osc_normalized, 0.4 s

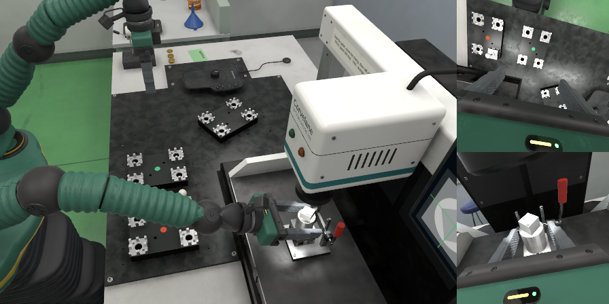R 867 -310 1070, 94 0 -34, 0 -100 -1, 62. L 541 132 1231, 0 0 -100, 0 100 0, 110. Base. Camera 573 -730 1775, 16 69 -71, 98 -21 1

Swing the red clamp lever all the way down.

[-0.172, 0.003, 0.039, 0.000, -0.012, 0.013, -0.07, 0.000, 0.000, 0.000, 0.000, 0.000, 0.000, -1.00, 0.000, 0.000, 0.000]
